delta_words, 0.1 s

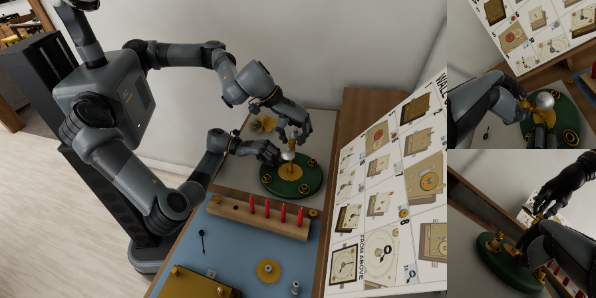R 96 587 567, 63 70 -33, 62 -71 -33, 11, tips 17 33 123, 25 61 124, 6 61 124, -13 40 67. L 139 468 540, -1 100 -2, -99 0 16, 25, tips 17 -27 124, 25 -68 125, 6 -68 125, -13 -41 61. Base. Camera 629, -9 66 75, 99 14 0

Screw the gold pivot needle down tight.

R right 1 down 5 near 2 tipleft 1 open 14t499486502i500500500m500500500r500500500 L right 1 down 1 near 1 ccw 24 close 1t500500500i500500499m500501499r500501505 B500500500
